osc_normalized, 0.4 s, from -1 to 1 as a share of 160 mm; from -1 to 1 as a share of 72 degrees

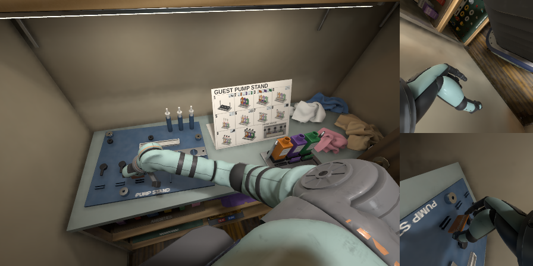R 464 7 895, 32 -12 -94, 36 93 0, 30, tips 13 10 104, 13 68 105, 5 37 54. L 24 326 611, -48 23 -85, -86 5 50, 39, tips 13 -4 104, 12 -75 105, 6 -36 62. Base. Head -31 46. Camera 76 -41 1482, 57 -36 -74, -52 -85 2

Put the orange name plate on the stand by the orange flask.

[-0.001, -0.002, 0.032, 0.000, 0.000, 0.000, 0.64, 0.000, 0.000, 0.000, 0.000, 0.000, 0.000, 0.000, 0.000, 0.000, 0.000, 0.000, 0.000, 0.000, 0.000, 0.000, 0.03, 0.000, 0.000, 0.000, 0.000, 0.000, 0.000, 0.000, 0.000, 0.000, 0.000, 0.000, 0.000, 0.000, 0.000]
